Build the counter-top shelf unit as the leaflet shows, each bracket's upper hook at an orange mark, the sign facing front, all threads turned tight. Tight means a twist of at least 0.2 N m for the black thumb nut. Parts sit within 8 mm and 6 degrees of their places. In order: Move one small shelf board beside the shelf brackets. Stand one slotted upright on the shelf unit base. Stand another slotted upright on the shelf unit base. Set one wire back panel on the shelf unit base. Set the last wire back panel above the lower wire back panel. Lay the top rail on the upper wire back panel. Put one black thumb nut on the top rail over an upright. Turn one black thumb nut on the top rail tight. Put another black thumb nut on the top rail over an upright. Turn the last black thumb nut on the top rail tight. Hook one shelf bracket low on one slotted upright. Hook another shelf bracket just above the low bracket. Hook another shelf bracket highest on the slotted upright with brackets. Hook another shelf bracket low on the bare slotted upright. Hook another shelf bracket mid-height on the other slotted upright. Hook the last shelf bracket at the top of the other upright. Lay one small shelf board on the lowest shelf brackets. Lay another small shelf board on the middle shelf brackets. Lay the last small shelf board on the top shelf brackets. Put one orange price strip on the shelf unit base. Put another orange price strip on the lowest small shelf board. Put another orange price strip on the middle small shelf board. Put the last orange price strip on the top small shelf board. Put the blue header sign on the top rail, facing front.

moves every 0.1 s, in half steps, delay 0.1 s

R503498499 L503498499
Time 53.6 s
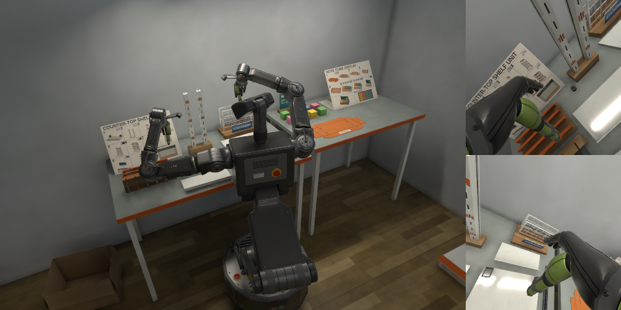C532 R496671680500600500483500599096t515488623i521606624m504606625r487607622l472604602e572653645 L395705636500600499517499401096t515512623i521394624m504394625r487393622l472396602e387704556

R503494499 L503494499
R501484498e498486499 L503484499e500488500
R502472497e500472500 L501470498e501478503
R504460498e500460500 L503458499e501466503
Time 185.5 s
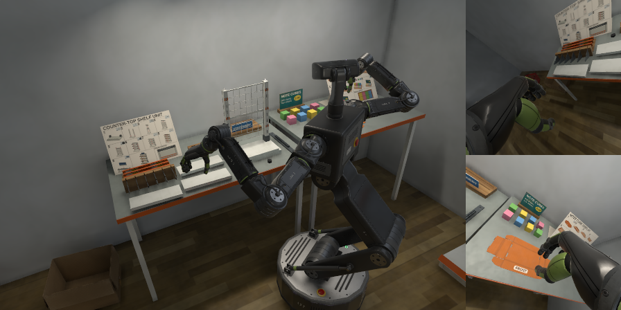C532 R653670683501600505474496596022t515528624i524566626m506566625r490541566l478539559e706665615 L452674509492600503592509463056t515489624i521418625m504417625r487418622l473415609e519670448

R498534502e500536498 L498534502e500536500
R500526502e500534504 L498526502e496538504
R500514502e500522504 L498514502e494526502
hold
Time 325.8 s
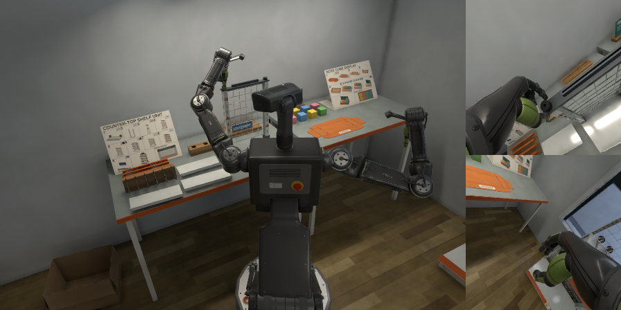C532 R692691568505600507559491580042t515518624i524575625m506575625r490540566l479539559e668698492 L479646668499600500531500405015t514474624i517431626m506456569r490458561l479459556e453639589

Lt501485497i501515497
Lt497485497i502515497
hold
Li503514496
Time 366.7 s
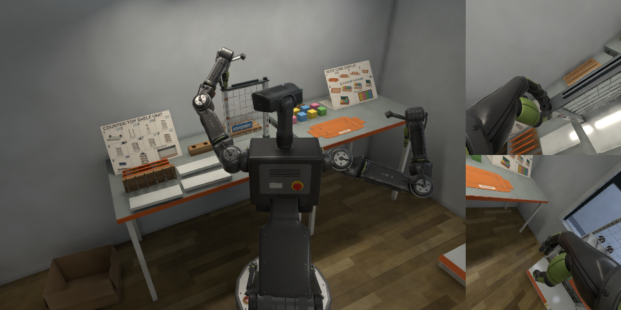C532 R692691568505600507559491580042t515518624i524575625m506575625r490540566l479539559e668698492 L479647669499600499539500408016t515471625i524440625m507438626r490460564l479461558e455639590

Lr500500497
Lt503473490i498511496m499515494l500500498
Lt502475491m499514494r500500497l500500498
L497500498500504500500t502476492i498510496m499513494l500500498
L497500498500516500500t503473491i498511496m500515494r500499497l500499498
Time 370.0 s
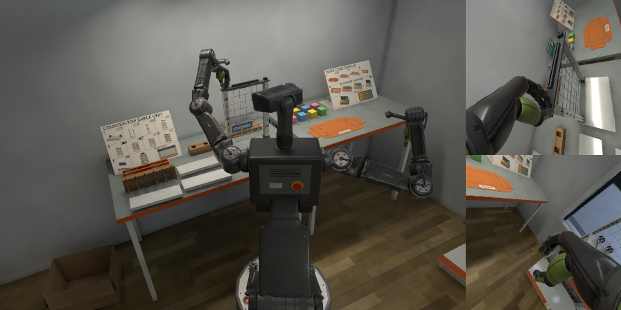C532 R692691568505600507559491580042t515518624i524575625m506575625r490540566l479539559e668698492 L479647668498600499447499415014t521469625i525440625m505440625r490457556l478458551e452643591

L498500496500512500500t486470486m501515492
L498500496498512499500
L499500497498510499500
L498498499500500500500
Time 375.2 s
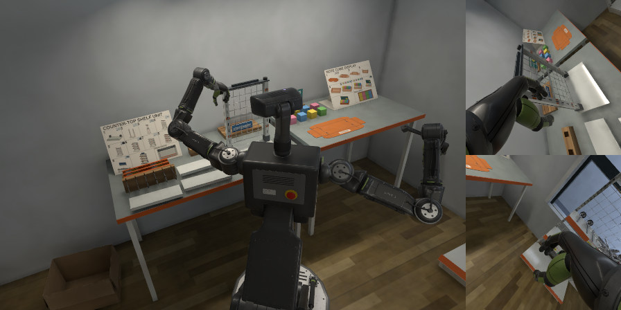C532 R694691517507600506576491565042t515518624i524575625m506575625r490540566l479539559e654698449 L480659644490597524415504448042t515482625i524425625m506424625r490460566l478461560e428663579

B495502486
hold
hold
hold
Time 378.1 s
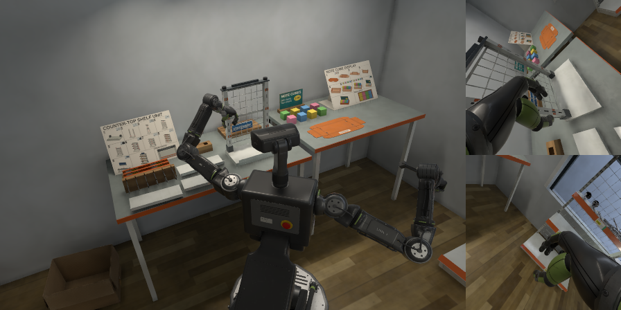C532 R694725513507600506577491563042t515518624i524575625m506575625r490540566l479539559e652733445 L483694645490597524414504450042t515482625i524425625m506424625r490460566l478461560e430697581

hold
hold
L481510488503500503500t500495500i500505500m500506500
L458520473507502504500i500510500m500510500
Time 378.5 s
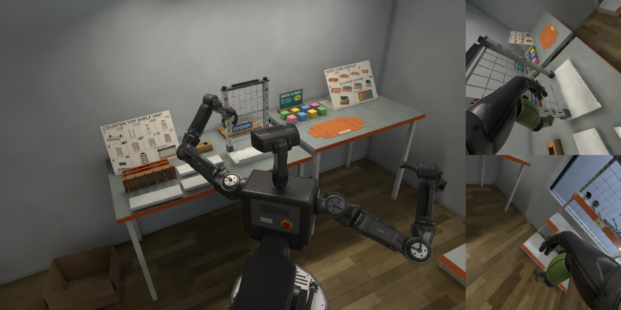C532 R694726513507600506577491563042t515518624i524575625m506575625r490540566l479539559e652733445 L480696643489596526413503450038t515480625i524427625m506427625r490460566l478461560e428698579

L434528460509502505500t500495500i500504500m500505500
L422532453510502507500t499495500i500505500m500505500
L414538450512502508500t499496500i500503500
L415538448512504508500t500495500
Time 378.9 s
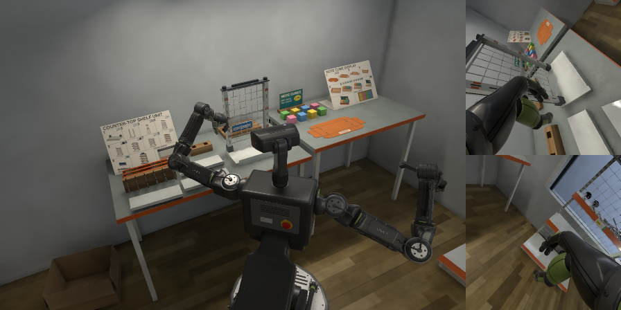C532 R694725513507600506577491563042t515518624i524575625m506575625r490540566l479539559e652733445 L463703633485593534412504452026t515474625i524434625m506434625r490460566l478461560e416705564

L415538448512504508500t500496499m500502499r500500499
L415538448512502508500t500499500m500501500r500500499e461534397
L415540448512502508500t500499500r500501500e474540397
L415540448512502508500r500500501
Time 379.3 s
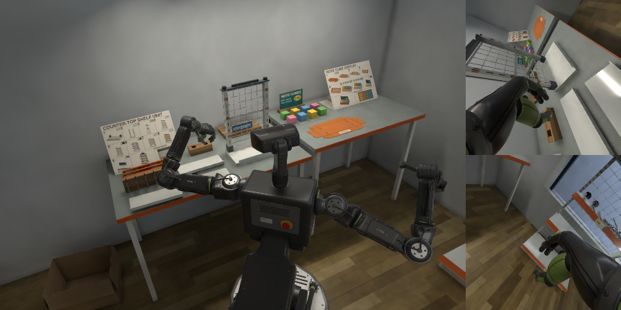C532 R694725513507600506577491563042t515518624i524575625m506575625r490540566l479539559e652733445 L444711622481588544411503454022t515472624i524435625m506435625r490460566l478461560e407713542

L414538450512502508500
L415540448512502510500
L415540448512504510500
L416540451512504508500
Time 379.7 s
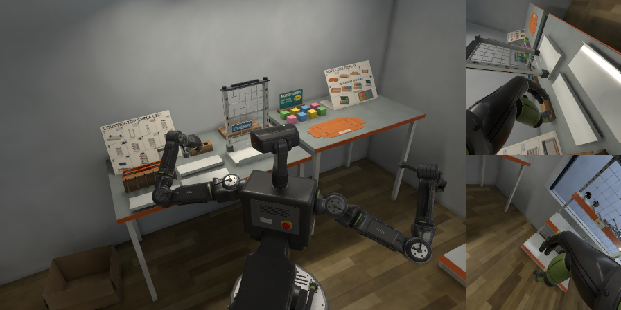C532 R694725513507600506577491563042t515518624i524575625m506575625r490540566l479539559e652733445 L425719611476581553410502457022t515472624i524435625m506435625r490460567l478461560e406721520

L416544451512502508500e517550426
L418548451512502508500e523556436
L428558454512502508500
L441566460512502510500
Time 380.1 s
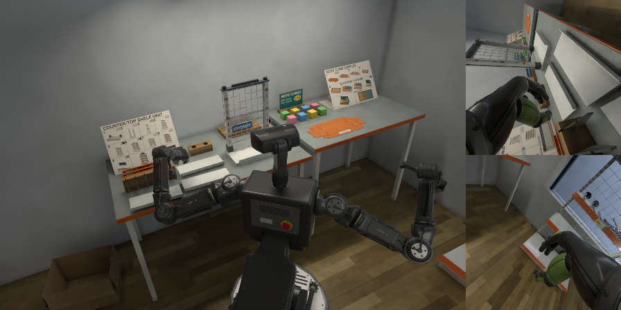C532 R694725513507600506577491563042t515518624i524575625m506575625r490540566l479539559e652733445 L410729602474575560409502458021t515472624i524435625m506435625r490460567l478461560e411733506

L456560471509502507500
L472546482507500506500
L488524492503500503500
hold
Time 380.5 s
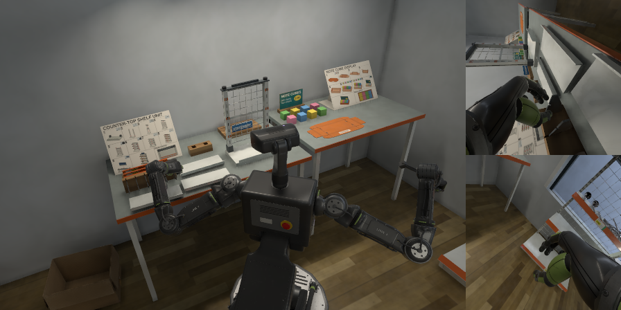C532 R694725513507600506577491563042t515518624i524575625m506575625r490540566l479539559e652733445 L403738597471571565409500459021t515472624i524435625m506435625r490460567l478461560e416740499

L499500502
hold
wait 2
L498508514499502502500
L495518526499502504500
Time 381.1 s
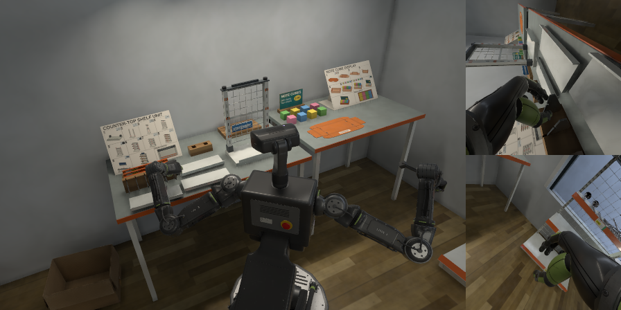C532 R694725513507600506577491563042t515518624i524575625m506575625r490540566l479539559e652733445 L402739598471571565408500460021t515472624i524435625m506435625r490460567l478461560e415739500

L493522531
L491522531499502502500
L493522525
L494518519
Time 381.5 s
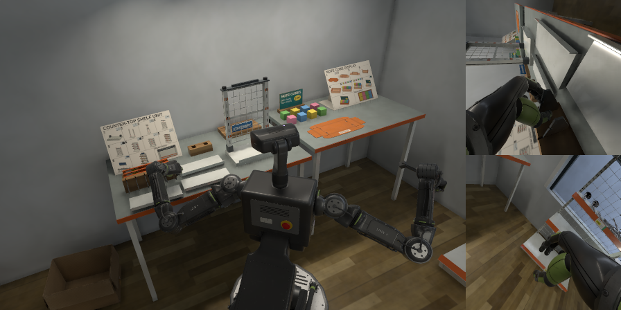C532 R694725513507600506577491563042t515518624i524575625m506575625r490540566l479539559e652733445 L401745604471571565408498461021t515472624i524435625m506435625r490460567l478461560e414739503

L497510512
hold
hold
L500498500t500495500i500505500m500505500
hold
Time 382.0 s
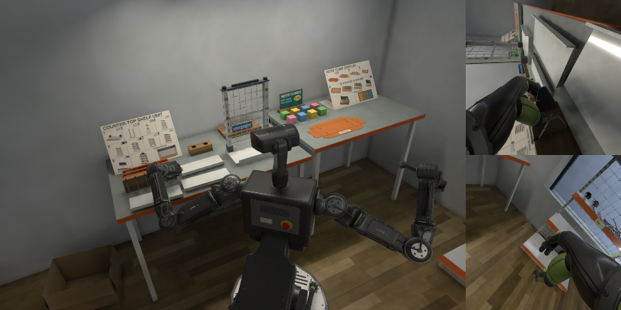C532 R694725513507600506577491563042t515518624i524575625m506575625r490540566l479539559e652733445 L400746605471570565408498461021t515471624i524435625m506435625r490460567l478461560e414740504

Lt500495500i500505500m500505500
Lt500495500i500505500m500505500
Lt500495500i500505500m500505500
Lt500495500i500505500m500505500
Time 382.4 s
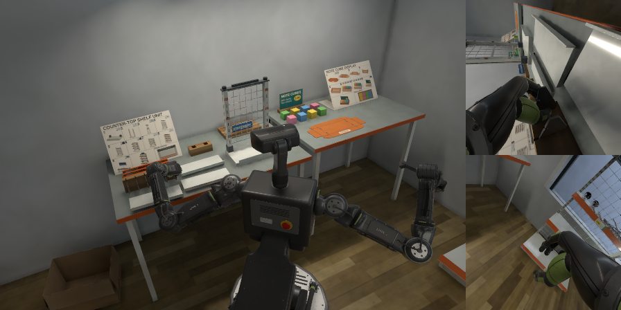C532 R694725513507600506577491563042t515518624i524575625m506575625r490540566l479539559e652733445 L400745605471570565408498461008t515465625i524442625m506442626r490460567l478461560e414740504

Lt500495500i500505500m500506500
Lt500495500i500505500m500505500
Lt500497500i500502500m500501500
Lt500494498i499502499m500502498r500500499l501500499
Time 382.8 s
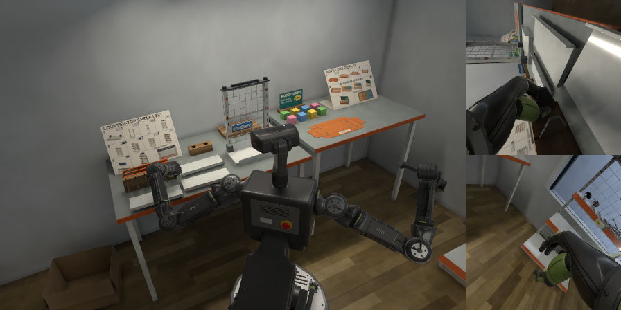C532 R694725513507600506577491563042t515518624i524575625m506575625r490540566l479539559e652733445 L400745605471570565408498461000t515462625i524446626m506446626r490460567l478461560e414740504

L499498502t501490496i499503498m500504497r500500497l501500497
L502490499t501488495i498505497m500506496
L507480491r500500497
R502500501 L513478477t501488496i499507498m499507497r500500497l501500497
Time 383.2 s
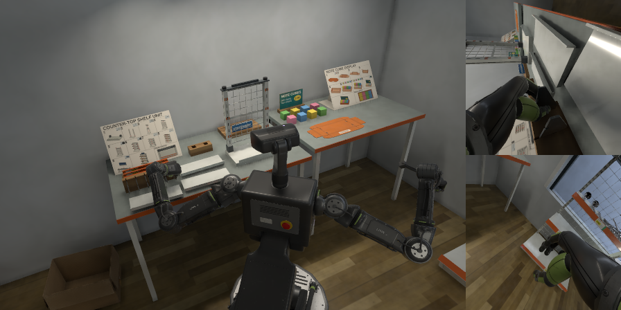C532 R694725513507600506577491563042t515518624i524575625m506575625r490540566l479539559e652733445 L400744605471570565408498461000t515460624i523446625m507446625r490460564l479461557e414739504

L518478466m499506498r500500497
L527466472r500500497
L537452488r500500497l500500498
L560450515499500498500e489484516
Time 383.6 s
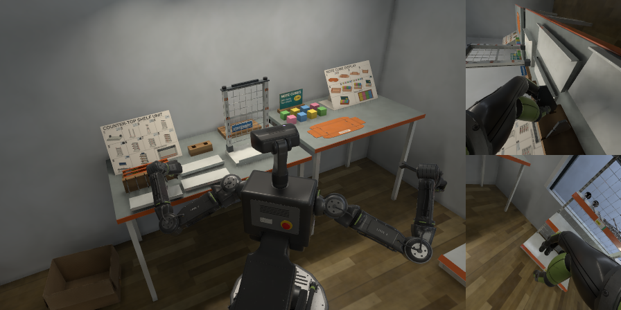C532 R694725513507600506577491563042t515518624i524575625m506575625r490540566l479539559e652733445 L406736599471570565408498461000t515461625i524447626m507447625r490460560l479461554e415738500

L580456540497500497500i498505498r500499497l500499498e482480532
L591470553497500497500e480476540
L592482556e481474538
L595490554499500498500r499499499l500499499e482474543
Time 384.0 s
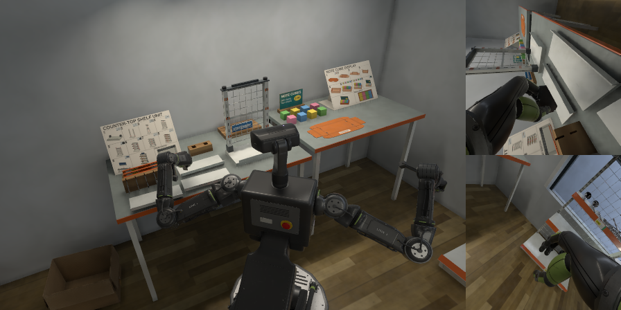C532 R694726513507600506577491563042t515518624i524575625m506575625r490540566l479539559e652733445 L424730608472572563408499460000t515460625i523447626m507447625r490459558l479460552e410732508

L597494555e483472553
L596496557499502496500e484470562
L596496557r500499499l500499499e486464569
L595496554499500498500e491464576
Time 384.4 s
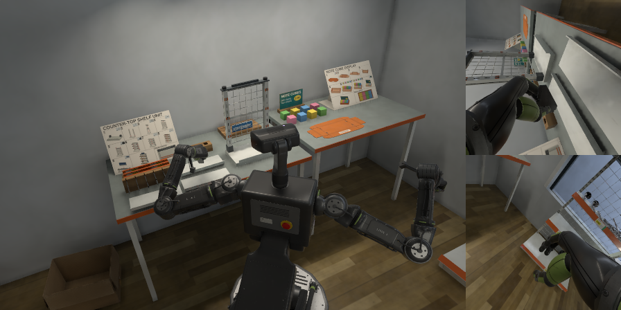C532 R694726513507600506577491563042t515518624i524575625m506575625r490540566l479539559e652733445 L445729620474573563408501461000t515460624i523447626m507447625r490459557l478459552e407725522

L595494554499500498500e497460584
L596494557e503462592
L596496557499500498500
L595496554499500498500
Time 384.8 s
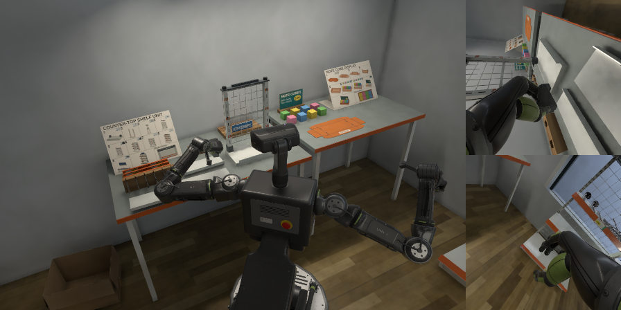C532 R694726513507600506577491563042t515518624i524575625m506575625r490540566l479539559e652734445 L466729632475575562408501461000t515460624i523447626m507447625r490458556l478458551e408716542

L595494554499500498500
L594496556499500498500
L594496556499500496500
L594496556e552464588
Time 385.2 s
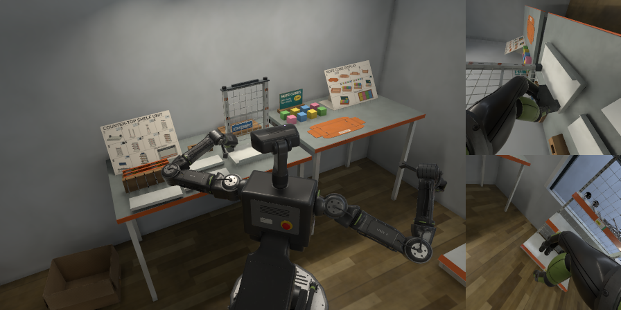C532 R694726513507600506577491563042t515518624i524575625m506575625r490540566l479539559e652733445 L484728642476576561408502460000t515460624i523447626m507447625r490458556l478458551e416708564

L594496556501500498500e561464586
L594494556501500498500e568468582
L595496554499500498500e575476578
L594494556e578478570
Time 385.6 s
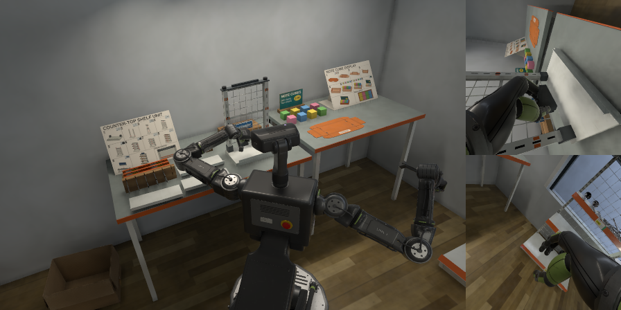C532 R694726513507600506577491563042t515518624i524575625m506575625r490540566l479539559e652733445 L505728654477577560408504460000t515460624i523447626m507447625r490458556l478458551e430702582

L592494558499500498500e582480563
L590494557499500496500e584482555
L590492557
L587490558501500498500
